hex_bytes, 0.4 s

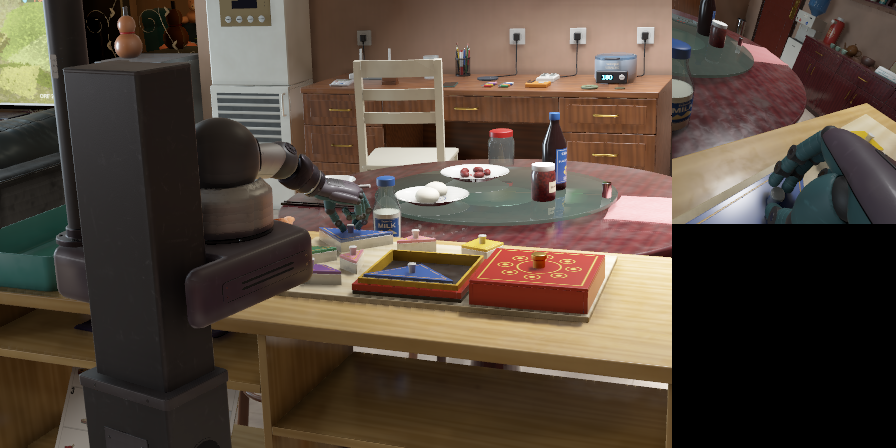R 5 578 2179, 16 94 31, 96 -22 16, 15, tips 15 29 124, 24 58 126, 6 60 126, -10 40 66, -22 39 60. Base. Camera 639, -1 26 97, 100 5 0

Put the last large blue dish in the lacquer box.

7F27F980E800800800EE18017F68027F67F17F78007A1802800800800800800800800800800
